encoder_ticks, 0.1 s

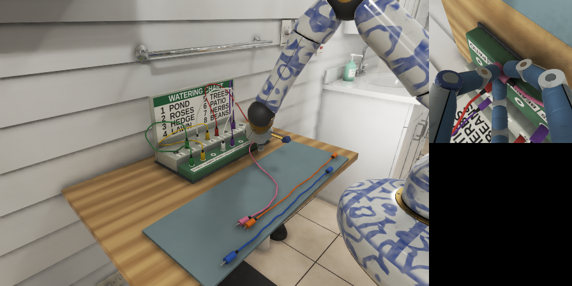R joints -14 41 6 114 -96 46 15, 597 9 52, 57 -52 -64, 21 84 -50, 9, tips 0 -9 145, 12 6 147, -13 6 146. Torso joints 516. Base. Camera -53 631 446, 76 -50 -42, -56 -83 -1
1888,2511,2121,3346,952,2577,2220,9,0,-9,145,12,6,147,-13,6,146,516,0,0,2048

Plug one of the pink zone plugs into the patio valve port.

1888,2514,2122,3341,955,2576,2215,0,0,-8,145,6,4,144,-6,5,143,516,0,0,2048
